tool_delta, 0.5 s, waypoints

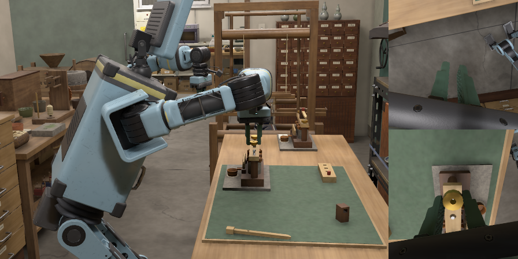R 202 475 1737, 0 100 0, -100 0 -9, 28. L 21 408 2144, 0 100 0, -52 0 -85, 14. Base. Camera 671, -1 24 97, 100 3 0

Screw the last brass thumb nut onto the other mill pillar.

R483494519500500494472 L500500500 B500500500
